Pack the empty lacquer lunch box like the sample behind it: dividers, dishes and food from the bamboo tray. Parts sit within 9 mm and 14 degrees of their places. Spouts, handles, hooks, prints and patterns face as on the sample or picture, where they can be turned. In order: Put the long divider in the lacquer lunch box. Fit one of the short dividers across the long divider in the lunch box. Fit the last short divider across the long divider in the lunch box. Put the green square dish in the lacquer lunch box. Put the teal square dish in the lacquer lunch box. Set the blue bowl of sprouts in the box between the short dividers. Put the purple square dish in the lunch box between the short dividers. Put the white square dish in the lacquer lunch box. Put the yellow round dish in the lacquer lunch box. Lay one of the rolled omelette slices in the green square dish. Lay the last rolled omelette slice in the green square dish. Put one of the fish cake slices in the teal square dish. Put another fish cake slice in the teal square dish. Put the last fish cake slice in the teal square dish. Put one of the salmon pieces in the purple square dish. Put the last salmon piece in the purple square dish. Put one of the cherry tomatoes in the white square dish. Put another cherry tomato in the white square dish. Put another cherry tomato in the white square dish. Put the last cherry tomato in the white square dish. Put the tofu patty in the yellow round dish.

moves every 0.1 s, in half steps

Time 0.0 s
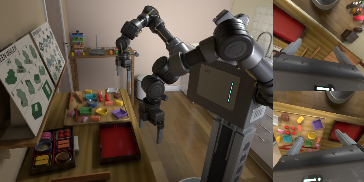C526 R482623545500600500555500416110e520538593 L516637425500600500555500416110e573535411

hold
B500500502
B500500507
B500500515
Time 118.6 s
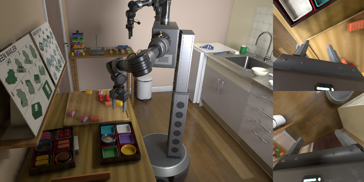C526 R487606768500600500489500401110e547521780 L475672536500600500412500548063e502581488

L480502610
L482502612502496500500e375494581
L488504613502496500500e376488595
L492504613500494500500e377482605
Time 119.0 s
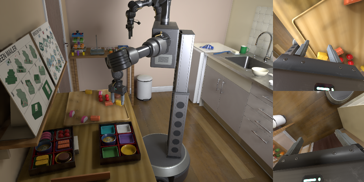C526 R487606768500600500489500401110e547521780 L471673559500600500411500545063e477581503

L499504604e397494606
L504504588e420500594
L509504566e445502574
L509504543502498500500e467504550
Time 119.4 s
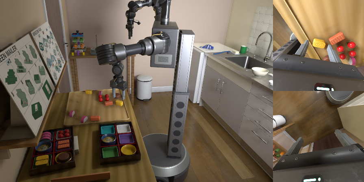C526 R487607768500600500489500401110e547521780 L472674577500600499410500543063e459580524

L504500522
hold
L500500500
hold
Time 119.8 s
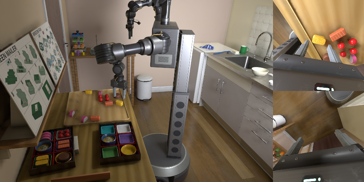C526 R487606768500600500489500401110e547521780 L472674580500600500410500543063e457580527

hold
L498520500
L498540500
L498546500
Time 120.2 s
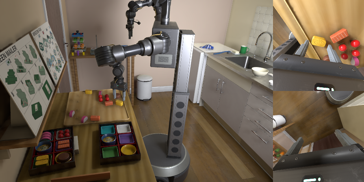C526 R487606768500600500489500401110e547521780 L472679580500600500410500543063e458584527

L498538500500502500500
L500526500
L502514500
L500506500
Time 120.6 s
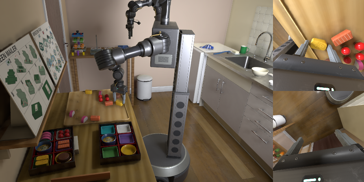C526 R487606768500600500489500401110e547521780 L472684580500600500410500543063e458589527

hold
hold
L500500500500500500497
L500500500500500500496
hold
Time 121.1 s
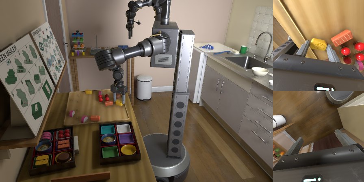C526 R487606768500600500489500401110e547521780 L472684580500600500410500543059e458589527

L500500500500500500497
hold
L500500500500500500497
hold
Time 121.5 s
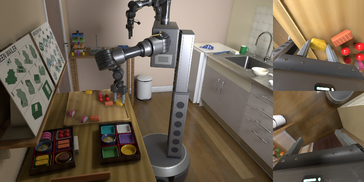C526 R487606768500600500489500401110e547521780 L472684580500600500410500543053e458589527

L500500500500500500497
hold
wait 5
L502476498
L501450490
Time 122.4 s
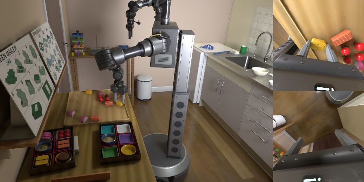C526 R487606768500600500489500401110e547521780 L472683580500600500410500543051e458588527

L499432460500498500500
L501434428500496500500
L501450398500492500500
L502474386500488500500e606472388
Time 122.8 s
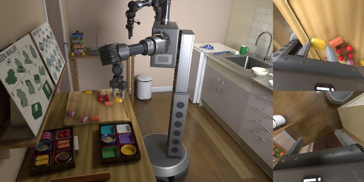C526 R487607768500600500489500401110e547521780 L472670567500600500409500541051e468578512

L502488380500484500500
L500494380500482500500
L500496380498480500500
L502498380498480500500
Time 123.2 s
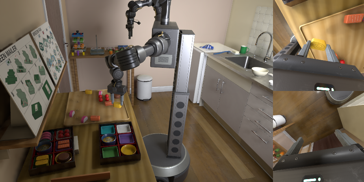C526 R487606768500600500489500401110e547521780 L472668543500600500404500529051e494576491

L502498380498480500500
L500498380500482500500
L500498380500482500500
L500500380498482500500
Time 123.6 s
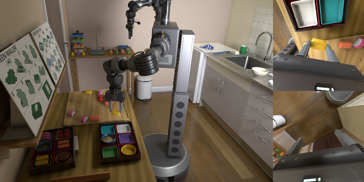C526 R487606768500600500489500401110e547521780 L472668518500600501401500517051e515578483

L499500378498480500500
L502502380498480500500
L500502380498482500500
L500502380498482500500
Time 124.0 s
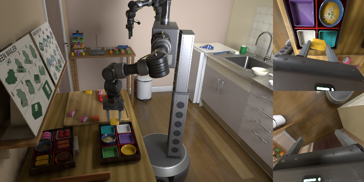C526 R487606768500600500489500401110e547521780 L472668494500600501400500503051e526580481

L498504380498482500500
L500504380498480500500
L498504380498480500500
L498504382498482502500
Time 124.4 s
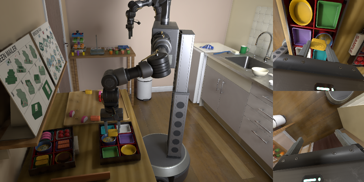C526 R487606768500600500489500401110e547521780 L472669469501600501401501490051e527579481

L496506388498486500500
L497506400498490500500
L495504424498494500500
L496502450
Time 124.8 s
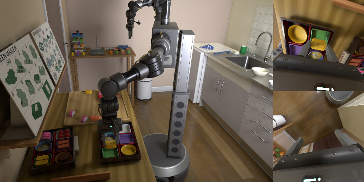C526 R487606768500600500489500401110e547521780 L472670449500600501402500482051e518580482

L496502476
L497500492
hold
hold
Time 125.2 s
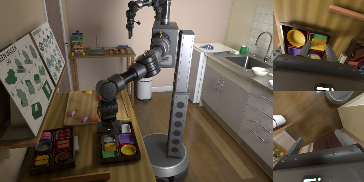C526 R487606768500600500489500401110e547521780 L471670446500600500402500482051e515580483

hold
hold
hold
L502516502
L502532502
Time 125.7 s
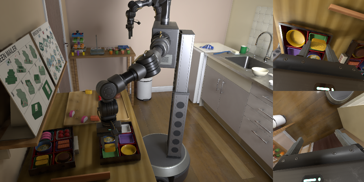C526 R487606768500600500489500401110e547521780 L471671446500600500402500482051e515580483

L502544502
L500544500
L500538500
L500526500
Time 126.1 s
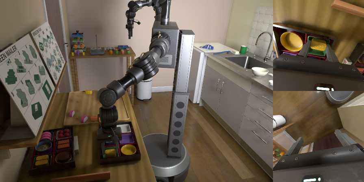C526 R487606768500600500489500401110e547521780 L471681446500600500402500482051e512583484

L500516502
L500510500
L500506500
L500504500500500500504
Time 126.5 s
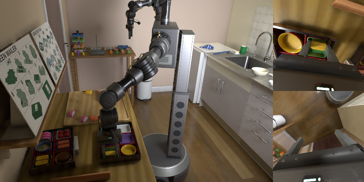C526 R487606768500600500489500401110e547521780 L471683446500600500402500482051e511584484

hold
hold
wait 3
L497476508
L491456521
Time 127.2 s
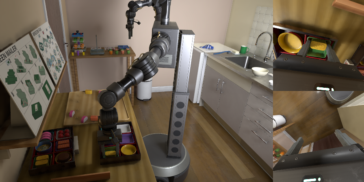C526 R487606768500600500489500401110e547521780 L471682447500600500402500482055e512584484

L480452554
L470464588
L462478609500504500500
L458488613500506500507
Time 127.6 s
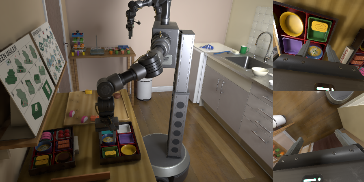C526 R488606768500600500489500401110e547521780 L466674462500600499402500482055e518580482

L458494615502506500500
L456496615502506500500
L458498615502506500500
L458498615500506500500
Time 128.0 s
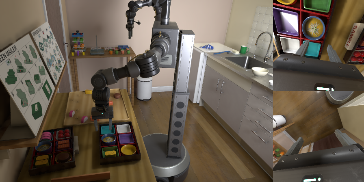C526 R487606768500600500489500401110e547521780 L457673485500600500401500487062e513580484

Re500500500 L458498615500506500500e443498518
L458498615502508498500e433494523
L458496613502508500500e430498527
L458498615502506500500
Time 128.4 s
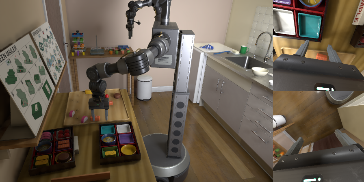C526 R487606768500600500489500401110e547521780 L449672508500600500400500492062e501580488

L458500613500506500500
L458500615500506500500
L458500615500506500500
L458500613502506500500
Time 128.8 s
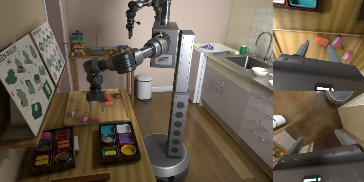C526 R487606768500600500489500401110e547521780 L441672531500600499400500495062e485581497

L458500615502508500500e413494568
L458500615500508500500e415484576
L458500613500508500500e416488584
L460500613500506500500
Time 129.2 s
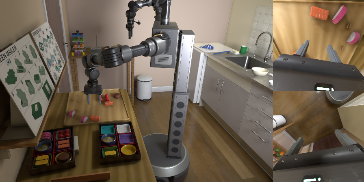C526 R487606768500600500489500401110e547521780 L433672552500600500400500500062e468580512

L458500615500506500500
L458502615502506500500e435494597
L460502613502506500500e441488600
L458502611500506500500e445492608
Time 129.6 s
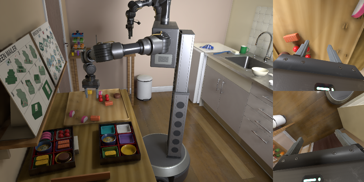C526 R487606768500600500489500401110e547521780 L424673578500600500400500505062e454579532

L458502615500508500500e454502612
L458502615500508502500e460506613
L460504613500506502500e470510612
L460502611500504500500e478506618
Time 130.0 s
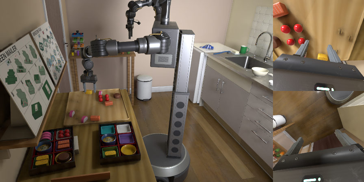C526 R487606768500600500489500401110e547521780 L416673601500600500400500510062e446580555

L461502605500504500500
L465500595
L473502574500502502500
L481502549
